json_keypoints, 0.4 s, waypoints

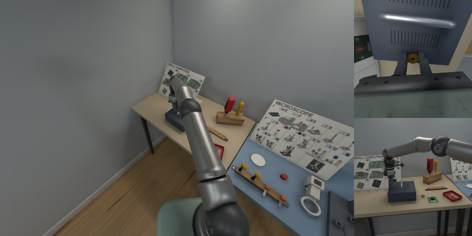R 761 96 91, 0 1 -100, -80 59 1, 24. Head -5 46. Camera 13 144 741, 69 -6 -72, -8 -100 0
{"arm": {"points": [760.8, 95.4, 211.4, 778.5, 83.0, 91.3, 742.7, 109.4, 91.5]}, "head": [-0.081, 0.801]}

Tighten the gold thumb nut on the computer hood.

{"arm": {"points": [761.1, 95.7, 211.4, 786.3, 87.1, 91.2, 734.9, 105.4, 91.5]}}
